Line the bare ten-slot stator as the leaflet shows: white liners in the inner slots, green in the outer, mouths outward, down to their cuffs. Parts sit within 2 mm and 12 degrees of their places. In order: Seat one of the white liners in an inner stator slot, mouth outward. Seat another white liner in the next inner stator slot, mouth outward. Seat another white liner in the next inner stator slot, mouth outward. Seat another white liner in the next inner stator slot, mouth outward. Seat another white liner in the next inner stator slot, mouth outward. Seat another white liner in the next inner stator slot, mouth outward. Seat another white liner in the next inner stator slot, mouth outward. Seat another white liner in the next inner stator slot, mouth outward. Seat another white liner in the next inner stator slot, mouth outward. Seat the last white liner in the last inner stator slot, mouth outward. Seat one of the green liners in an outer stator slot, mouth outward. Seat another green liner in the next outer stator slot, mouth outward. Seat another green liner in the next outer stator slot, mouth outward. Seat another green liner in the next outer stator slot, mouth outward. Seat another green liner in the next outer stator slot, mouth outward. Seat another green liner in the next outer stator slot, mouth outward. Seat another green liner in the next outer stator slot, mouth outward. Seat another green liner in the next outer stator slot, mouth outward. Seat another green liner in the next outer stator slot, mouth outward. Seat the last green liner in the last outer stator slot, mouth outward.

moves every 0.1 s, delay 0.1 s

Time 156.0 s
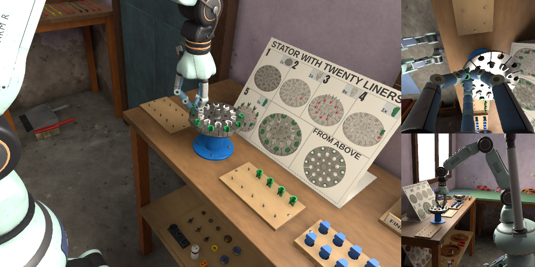C537 R504608420500600499600500501007t500488647i510505646m491505646e449499372

hold
hold
hold
R501501499501508500500
R501501499500515500500
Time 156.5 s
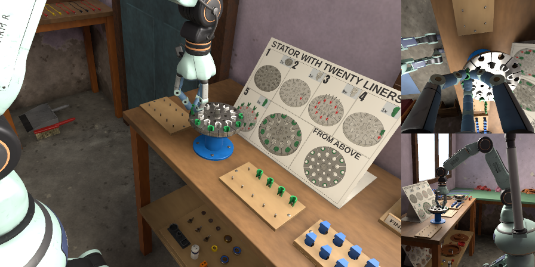C537 R504608420500600500600500499007t500488647i510506646m491505646e449500372

R501501499500511500500
R500501500500504500500
R500501500
R500502500
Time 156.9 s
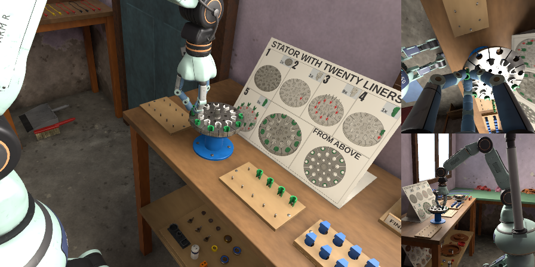C537 R504609420500600500599500486007t500488647i510506646m491505646e449500372

R500503500
R500503500
hold
hold
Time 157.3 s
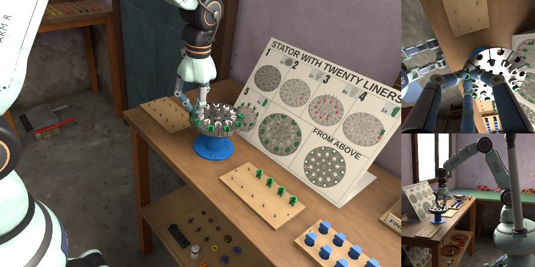C537 R505610420500600500599500486007t500488647i510506646m491505646e450500372

hold
R500503500t500502499i498499499m501499499
R500505500t500501500i499500500m501500500
R500504500t500498500i502501500m498501500
Rt500496500i504502500m496502500
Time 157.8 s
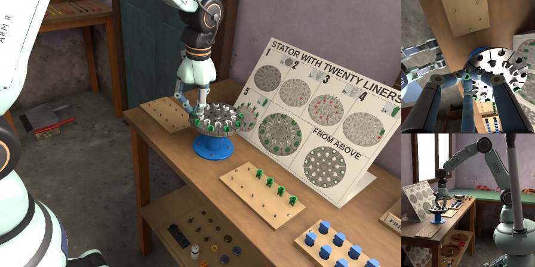C537 R505611420500600500599500486008t500487647i510506646m490505647e450500373

Rt500495500i505502500
Rm497502500
Rt500498500i505503501
Ri505503502
Ri506503502
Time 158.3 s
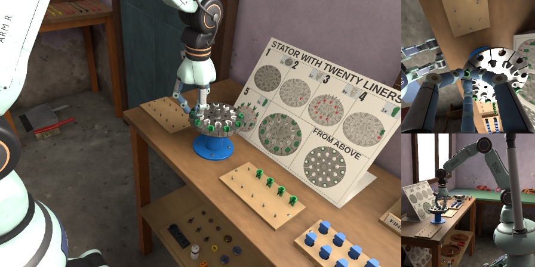C537 R504611420500600500599500486016t500482647i512507645m486508646e450500373

hold
Ri506503503
Ri507504503
R501500500
R502494499i507504503
R506487496i507504504
R518484486500496500500i501501501m499501500
R532485476500492500500i497499499
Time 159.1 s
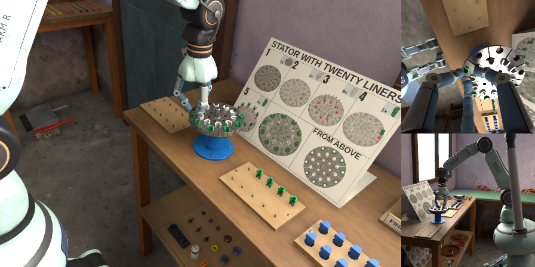C537 R506608419500600500599500486021t500482647i519510648m486508647e450500372

R541492469500485500500i496498498
R544498466499478500500i497498499
R545500464499475500500
R546503464500474499500
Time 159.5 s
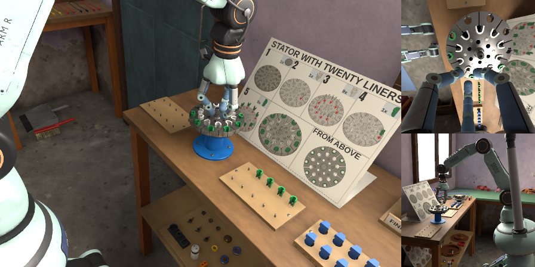C537 R522604407499600500600501508020t500482647i516509647m485509647e456502369

R542514467500474499500
R537526472499475499500
R529535479499479499500
R521539483499483499500
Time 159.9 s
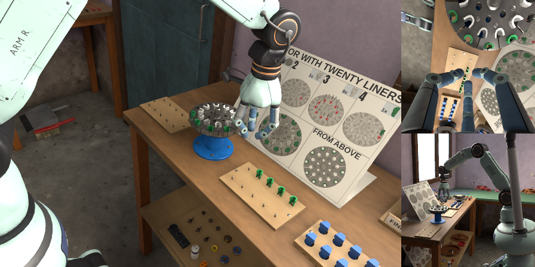C537 R541610394499600500589500545019t500482647i516509647m485509647e468509368

R513536489500490499500
R507529495500495499500
R503521498
R501514499
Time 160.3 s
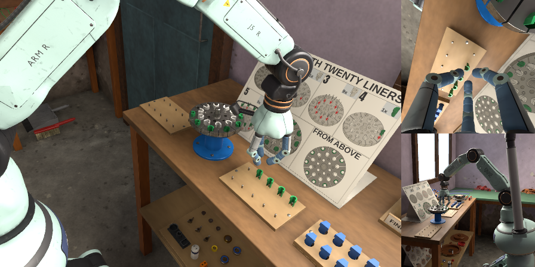C537 R548625389500600500580500560019t500482647i516509647m485509647e477517368

R500506500
hold
hold
R500500500
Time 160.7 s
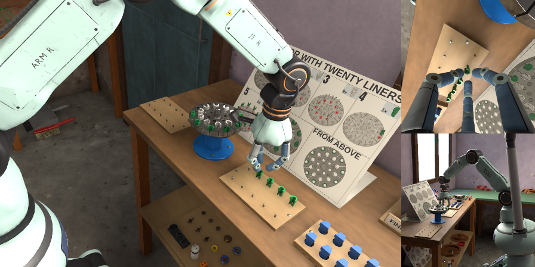C537 R548629388500600500580500560019t500482647i516509647m485509647e479518368

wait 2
R500506500
R500512500500499500500
R500513500
R500509500500499500500
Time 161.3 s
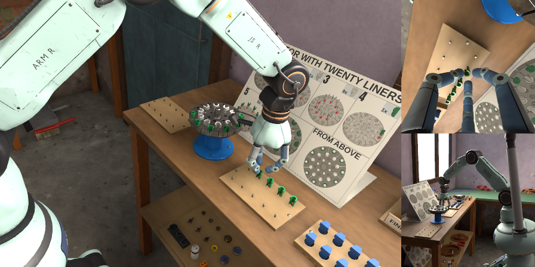C537 R548631388500600500579500561019t500482647i516509647m485509647e480519369

R499504500
hold
R500500500
hold
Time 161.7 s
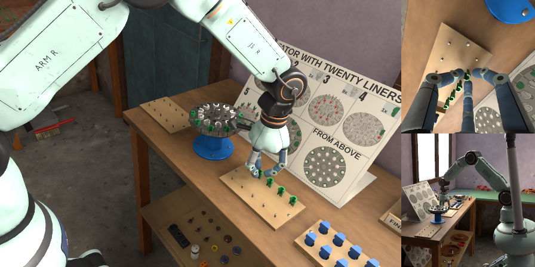C537 R548634388500600500579500561019t500482647i516509647m485509647e480520369

hold
Rt500506500i495497500m504498500
hold
Rt500506500i495497500m504497500
Rt500502499i497499499m501499499
Rt500505498i494497497m505497497
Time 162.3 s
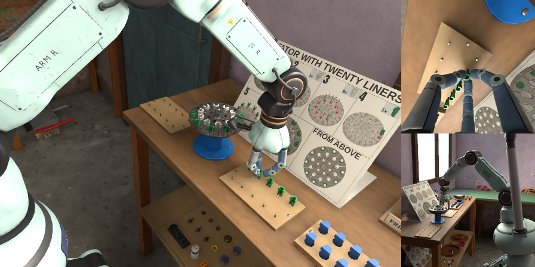C537 R548634388500600500579500561010t500488647i512506647m488507647e480520369

Rt500506497i492496495m507496496
Ri493496496
hold
Rt500504498i496497498m505497498
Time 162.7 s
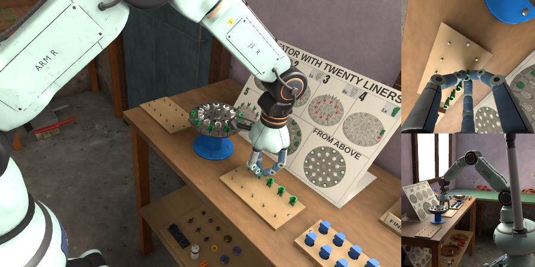C537 R548634388500600500579500561007t500489646i510506646m489506646e480520369

Rt500503498i497497498m504498498
R500496500
R500487500
R499474501500502500500
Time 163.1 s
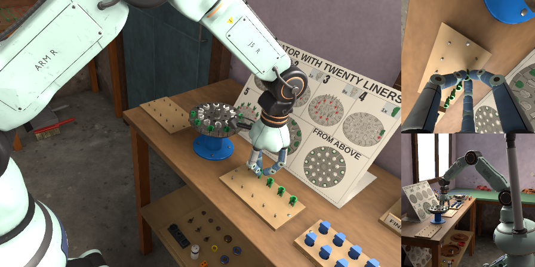C537 R548632388500600500579500561008t500489646i510505646m489506646e480520369

R497460504500506500500
R492452509500513501500
R485450515500523501500
R478454524500530500500i495497498m505497498
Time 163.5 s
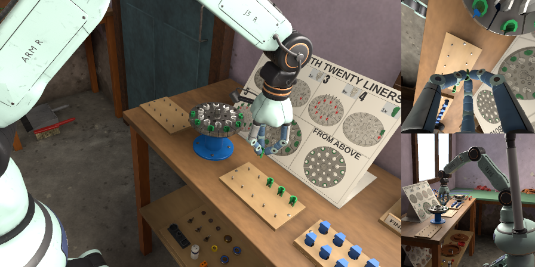C537 R546614391500600500587500549008t500489646i510505646m489506646e473513368

R471463531500534500500t500505498m506496497
R466476537500535501500i494497497
R463489541501536501500
R461497542501536501500i494496497
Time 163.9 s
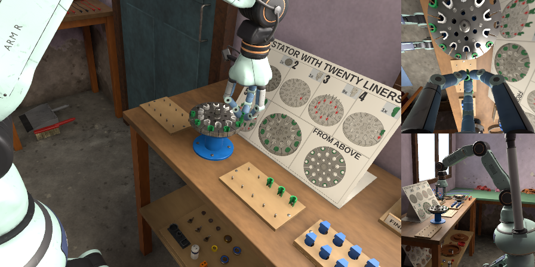C537 R532600405500600500600500500007t500489646i510505646m490506646e461505369

R460499543501536500500i495496497
R463500540500531500500
R465501538500525501500
R473507529501516501500
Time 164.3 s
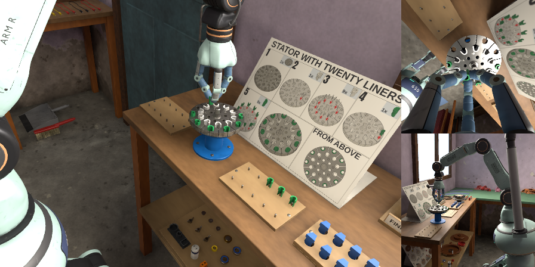C537 R514600422501600499588499452007t500489646i510505646m490506646e453502373

R482517519501509501500
R491520510
R497516504501501500500t500503498i497498498m504497498
R500510500
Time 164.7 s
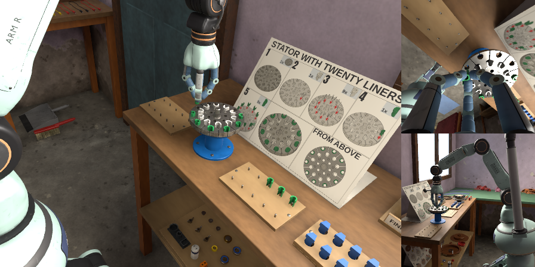C537 R507607430500600499581500442007t500489646i510505646m490506646e452503377

R500504499
Rt500504499
hold
hold
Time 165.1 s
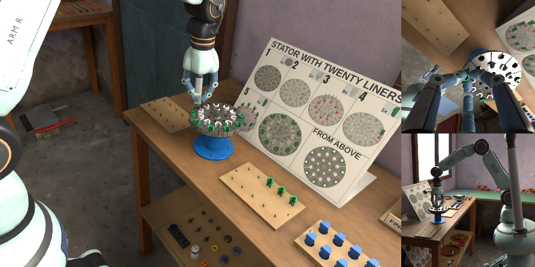C537 R507608429500600500581500442008t500488646i510505646m489506646e453503377

hold
R501500500500496500500
R501501500500492500500
R500501500500494500500
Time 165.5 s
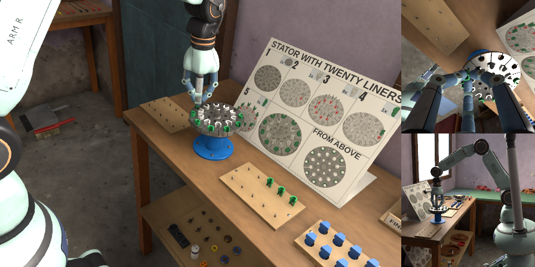C537 R507608429500600500584500445007t500489647i510505646m489506646e453503377

R500501500
R500502500
R500503500
R500503500
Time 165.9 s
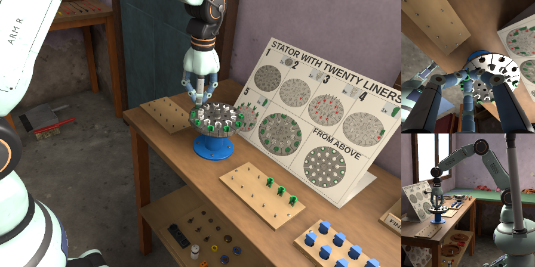C537 R507609430500600500586500448007t500489647i510505646m489506646e453503377

R500503500
hold
R500501500i498497499
hold
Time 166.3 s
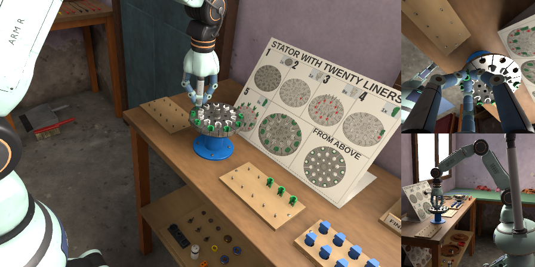C537 R507610430500600500586500448007t500489647i510505646m489506646e453504378

hold
R500503500t500503499i497498499m503498499
R500505500t500501500i499500500m501499500
Rt500499500i501501500m499500500
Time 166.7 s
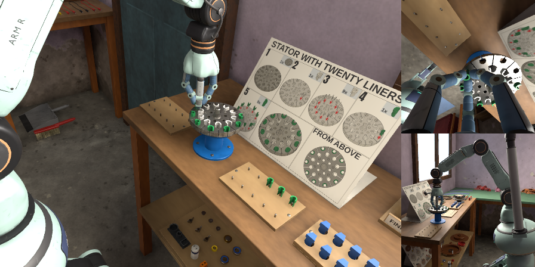C537 R507611430500600500586500448008t500488647i511505647m489506646e454504378

Rt500497500i503502500m497502500
Rt500496499i504502499m496503499
Rm496502500
Ri502501500m497502500
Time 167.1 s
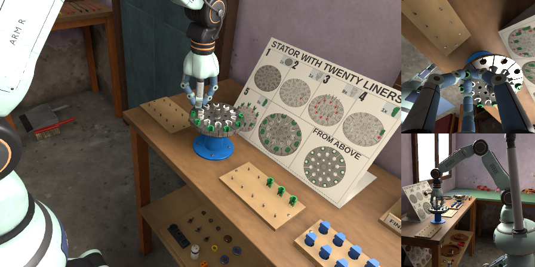C537 R507611430500600500586500448014t500485647i514507646m487507646e454504378

Rt500499500
hold
Rt500499500m501500500
Ri500501500m501500500
hold
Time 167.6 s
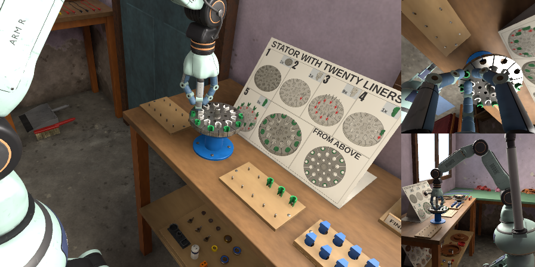C537 R507611430500600500586500448018t500483646i515508646m485509646e454504378

R500499500
R501492500
R504484497500499500500
R513481485500496500500
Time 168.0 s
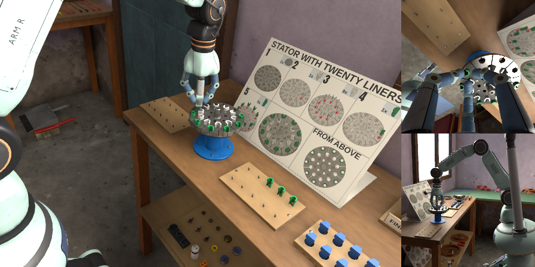C537 R508609429500600500586500448018t500483646i515508646m485509646e453504378

R524480473500491500500m499500500
R532488463499483500500
R537496458499475500500
R540500457499469500500
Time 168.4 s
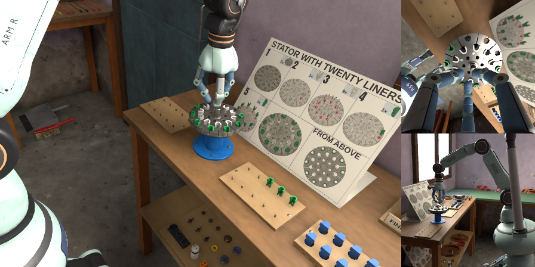C537 R519602417500600500594500466019t500483646i515508646m485509646e454502373

R539501457499467500500
R538505457499466500500
R537511458500466499500
R534522462500467499500
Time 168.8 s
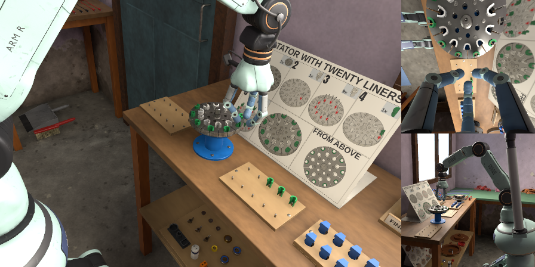C537 R537604399499600500599501515019t500483646i515508646m485509646e463506369

R531531466499469499500
R526535471499474500500
R522534476499481499500
R515531484500489499500
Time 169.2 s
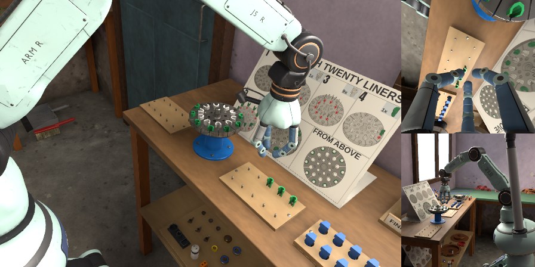C537 R550617385499600500584501554019t500483646i515508646m485509646e475514366

R508528490500495499500
R503521495
R501513499
R500506500
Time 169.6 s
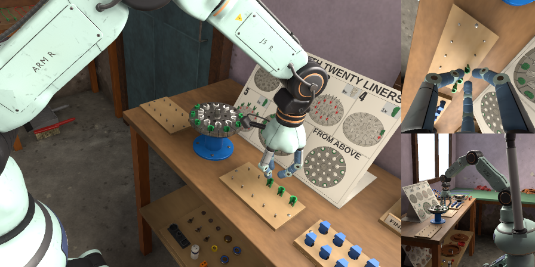C537 R554628381500600500580500560019t500483646i515508646m485509646e481520365

hold
R500500500
hold
hold
R500506500
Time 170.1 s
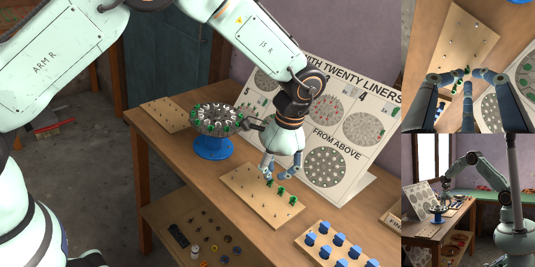C537 R554629381500600500580500560019t500483646i515508646m485509646e482520366

R500512500
R501513500
R501509500
R500504500
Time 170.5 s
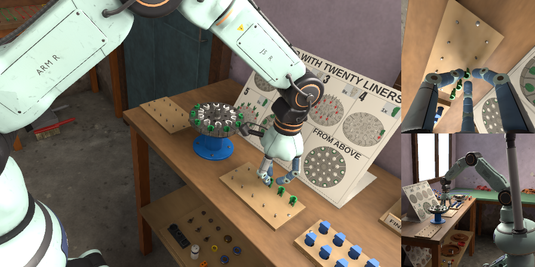C537 R554633381500600500580500560019t500483646i515508646m485509646e483522366

hold
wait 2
Rt500504500i496498500m503498500
hold
Rt500504500i496498500
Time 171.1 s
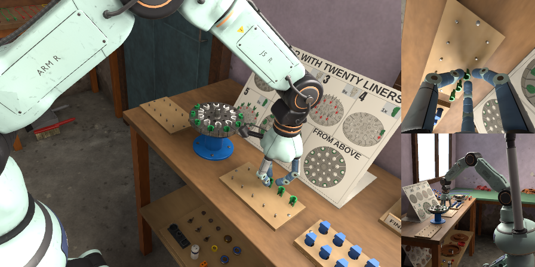C537 R554634381500600500580500560018t500483646i515508646m485508646e483522366

Rt500504500i496498500m504498500
hold
Rt500501500m504498500
Rt500502499i496498498m502499499
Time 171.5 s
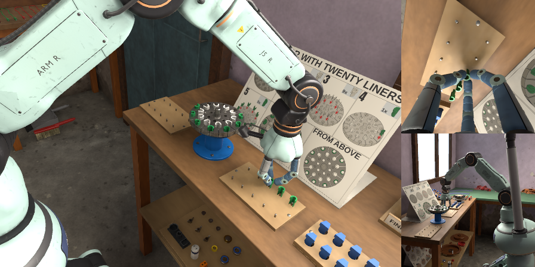C537 R554634381500600500580500560009t500488647i511506647m488506646e483522366

Rt500505497i492495495m506497496
hold
Rt500506497i493495496m506496496
Ri494496497m506497497
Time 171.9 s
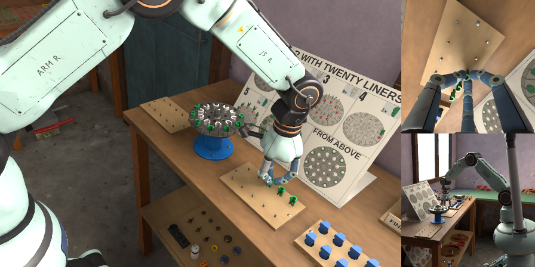C537 R554634381500600500580500560007t500489646i509506646m489506646e483522366

Rt500504499i496497498m503498499
R500495500
R500486500
R498473503500504500500m504497498
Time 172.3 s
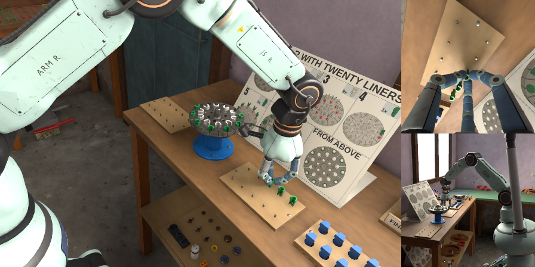C537 R554633381500600500580500560007t500489646i509506646m489506646e483522366

R494458509500510500500
R488453518500520501500
R481452529500534501500
R476459536500544500500t500505497i495496497m506497497
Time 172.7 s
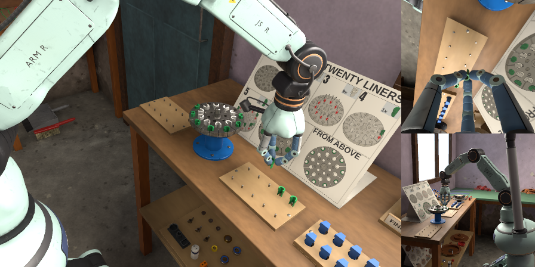C537 R551617385500600500589500546007t500489647i509506646m489506646e476515366

R473464542500550500500
R470474546501553501500t500506497i494495497m507496497
R467486549501554501500
R466495551501553500500t500505498m506496497
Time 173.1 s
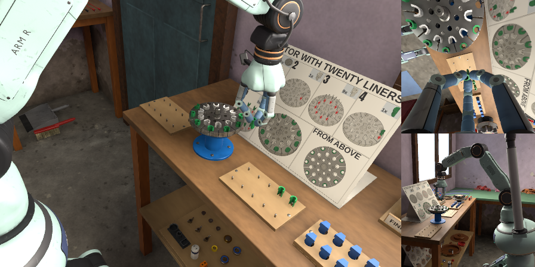C537 R539601402500600500597500477007t500489646i509506646m489506646e465507370

R467499550501551500500
R468500549501546501500
R470501545501536501500
R476506536501525500500
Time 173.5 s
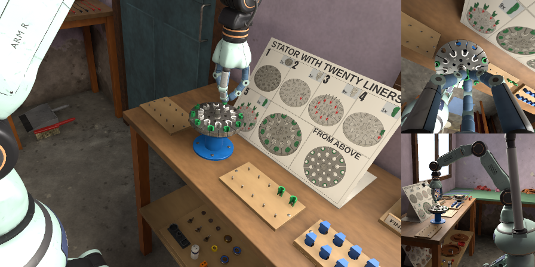C537 R523600424500600500554499416007t500489646i509505646m489505646e458506376

R483516525501514500500
R491521513501506501500
R497518505t500504498i498497498m504498498
R500511501
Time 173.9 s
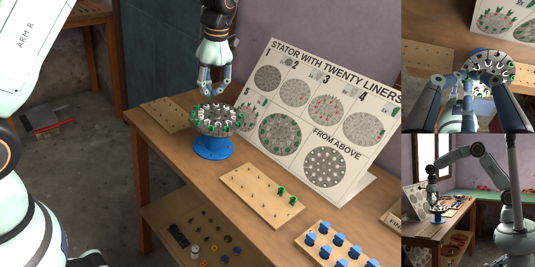C537 R515605435500600500532500405007t500489646i509505646m489505646e458508381

R500504500
Ri496497498m503497498
hold
hold
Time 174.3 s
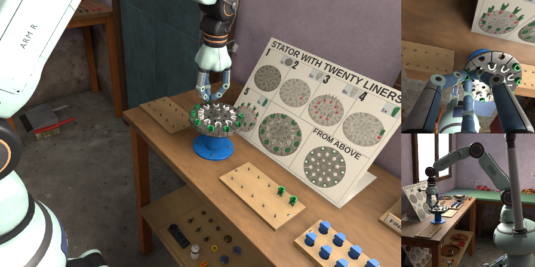C537 R515608436500600500531500405007t500489646i510505646m489506646e458508382

hold
R501500499500495500500
R501500499500490500500
R501500500500492500500
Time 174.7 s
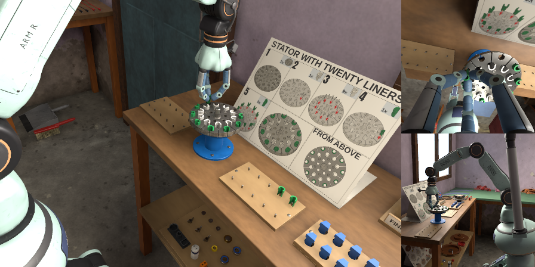C537 R515608435500600500534500406007t500489646i510505646m489506646e458508382

R501501500
R500502500
R500503500
R500503500
